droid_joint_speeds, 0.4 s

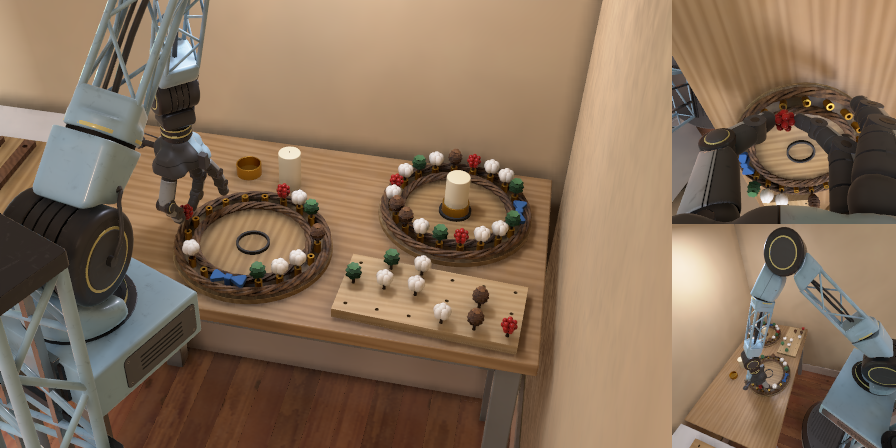R joints -11 45 22 120 -42 22 59, 535 265 95, -1 0 -100, 99 14 -1, 22, tips 0 -23 175, 30 95 176, 0 23 177, -30 95 176. Torso joints 622. Base. Camera -499 -821 1271, 63 44 -64, 57 -82 1

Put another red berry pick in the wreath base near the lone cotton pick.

[-0.02, 0.02, -0.03, 0.00, -0.01, -0.03, 0.01, 0.95, 0.000, 0.000, 0.000, 0.000, 0.000, 0.000, 0.000, 0.000, 0.000, 0.000, 0.000, 0.000, 0.000, 0.000, 0.000, 0.000]
